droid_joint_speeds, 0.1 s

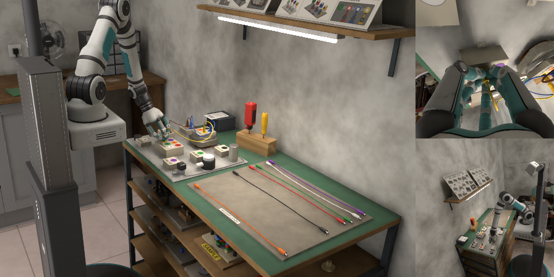R joints -40 36 126 -60 35 147, 445 165 72, 32 -39 -86, 54 -67 50, 5, tips 0 -10 140, 10 -1 144, 5 9 144, -4 10 145, -10 3 144. Torso joints 751. Base. Camera -353 -1459 817, 50 78 -38, 85 -53 2

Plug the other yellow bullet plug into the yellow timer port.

[-0.03, -0.16, 0.04, 0.16, 0.07, -0.15, 0.80, 0.000, 0.000, 0.000, 0.000, 0.000, 0.000, 0.000, 0.000, 0.000, 0.000, 0.000, 0.000, 0.000, 0.000, 0.000, 0.000, 0.000, 0.000, 0.00]
